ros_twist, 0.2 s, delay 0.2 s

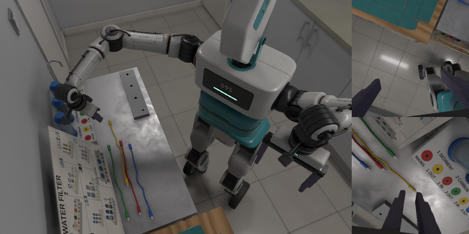R 443 -439 985, -31 -6 -95, 18 -98 0, 22. L 325 297 1228, 0 0 -100, 0 -100 0, 128. Base. Camera 770 267 1962, -46 -36 -81, -63 78 0

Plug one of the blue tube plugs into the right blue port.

right_twist: {linear: {x: -0.009, y: 0.139, z: -0.059}, angular: {x: -0.10, y: 0.32, z: 0.61}}
right_gripper: {position: 0.022}
left_twist: {linear: {x: 0.000, y: 0.000, z: 0.000}, angular: {x: 0.00, y: 0.00, z: 0.00}}
left_gripper: {position: 0.128}
cmd_vel: {linear: {x: 0.000, y: 0.000}, angular: {z: 0.00}}
